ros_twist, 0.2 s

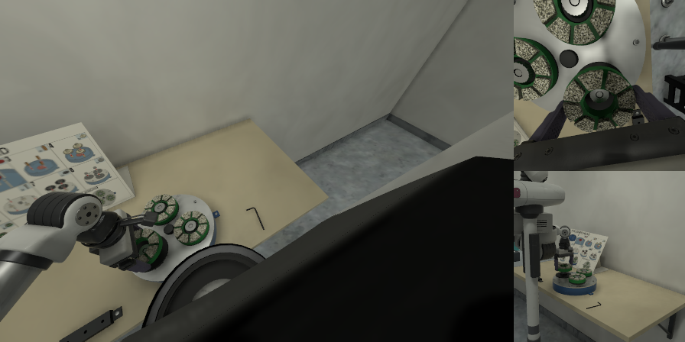R 486 184 116, 0 0 -100, -100 -7 0, 99. Base. Camera 236 -35 604, 54 -29 -79, -47 -88 0

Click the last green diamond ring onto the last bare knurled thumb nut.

twist: {linear: {x: 0.000, y: 0.000, z: -0.018}, angular: {x: 0.00, y: 0.00, z: 0.00}}
gripper: {position: 0.089}
cmd_vel: {linear: {x: 0.000, y: 0.000}, angular: {z: 0.00}}
